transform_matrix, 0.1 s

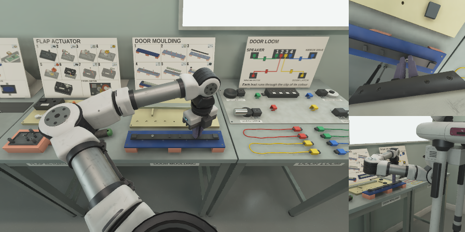R 628 -84 52, -1 0 -100, 51 -86 -1, 8. Base. Head 0 44. Camera 252 0 509, 72 0 -69, 0 -100 0
matrix: 0.862 0.506 -0.006 0.628 0.506 -0.862 0.004 -0.084 -0.003 -0.006 -1.000 0.052; gripper: 0.008
base: 0.000 0.000 0.000
head: 0.005 0.768

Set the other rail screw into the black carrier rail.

matrix: 1.000 0.016 -0.003 0.629 0.016 -1.000 0.006 -0.084 -0.003 -0.006 -1.000 0.053; gripper: 0.000
